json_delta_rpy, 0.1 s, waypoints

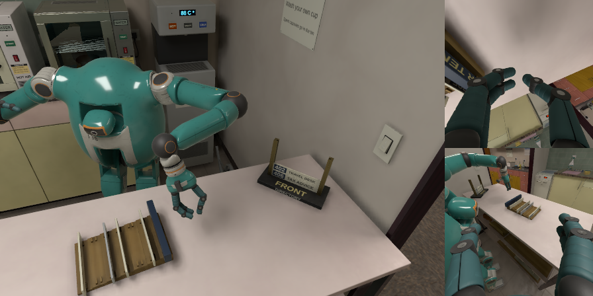R 276 -283 322, 41 86 -31, 91 -42 3, 126, tips 0 -75 146, 12 74 147, -12 74 147. L 477 396 142, 22 36 -91, -9 93 34, 11, tips 0 15 145, 12 -13 146, -12 -13 146. Base. Camera 1062 475 842, -80 0 -61, -3 100 4

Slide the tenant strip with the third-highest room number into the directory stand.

{"right": {"position": {"x": -0.7, "y": 0.0, "z": 0.3}, "rotation": {"roll": -0.4, "pitch": -0.2, "yaw": 0.3}}, "left": {"position": {"x": 18.9, "y": -78.4, "z": -10.9}, "rotation": {"roll": -5.0, "pitch": 8.1, "yaw": 15.2}, "grip": 0.08, "thumb": {"thumb_x": 0.0, "thumb_y": 0.1, "thumb_z": 0.0}, "index": {"index_x": 0.0, "index_y": -0.1, "index_z": 0.0}, "middle": {"middle_x": 0.0, "middle_y": -0.1, "middle_z": 0.0}}, "base": {"forward": -0.4, "left": 0.2, "turn_left": 0.0}}
